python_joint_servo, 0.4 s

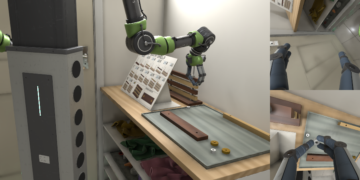R joints 49 8 91 29 -107 79, 380 -523 151, -10 -15 -98, -51 -84 18, 6, tips 0 -11 145, 12 13 147, -12 12 146. L joints -9 -48 111 0 -53 -1, 237 193 66, 75 -13 -64, -63 11 -77, 126, tips 0 75 145, 12 -74 147, -12 -74 147. Torso joints 790. Base. Camera -929 -583 475, 92 27 -28, 29 -96 2
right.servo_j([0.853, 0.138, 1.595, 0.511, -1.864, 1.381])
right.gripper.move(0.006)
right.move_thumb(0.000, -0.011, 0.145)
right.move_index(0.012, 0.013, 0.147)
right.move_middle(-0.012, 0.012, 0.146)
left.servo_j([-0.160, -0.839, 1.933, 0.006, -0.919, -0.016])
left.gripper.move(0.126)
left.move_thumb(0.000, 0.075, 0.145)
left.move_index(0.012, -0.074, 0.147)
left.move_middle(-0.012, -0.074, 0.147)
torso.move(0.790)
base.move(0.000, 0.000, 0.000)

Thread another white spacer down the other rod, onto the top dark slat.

right.servo_j([0.611, 0.170, 1.714, 0.557, -1.632, 2.021])
right.gripper.move(0.000)
right.move_thumb(0.000, -0.004, 0.142)
right.move_index(0.012, 0.006, 0.144)
right.move_middle(-0.012, 0.006, 0.144)
left.servo_j([-0.161, -0.838, 1.933, 0.006, -0.919, -0.014])
